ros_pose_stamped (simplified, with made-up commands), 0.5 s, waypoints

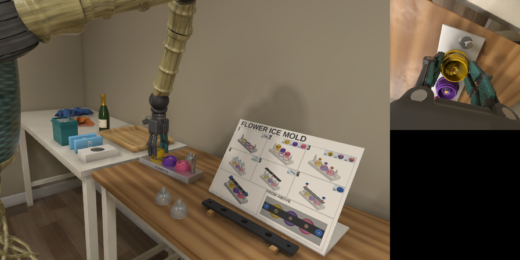R 715 -128 72, 1 0 -100, 98 -22 1, 56. Base. Camera -172 -769 451, 86 44 -25, 47 -88 6
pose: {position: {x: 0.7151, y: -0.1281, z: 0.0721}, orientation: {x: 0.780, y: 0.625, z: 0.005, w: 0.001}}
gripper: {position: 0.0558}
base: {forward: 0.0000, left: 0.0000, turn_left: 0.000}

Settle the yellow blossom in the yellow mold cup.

pose: {position: {x: 0.7175, y: -0.1290, z: 0.0814}, orientation: {x: 0.777, y: 0.623, z: -0.057, w: -0.076}}
gripper: {position: 0.0481}
base: {forward: 0.0002, left: 0.0000, turn_left: 0.000}
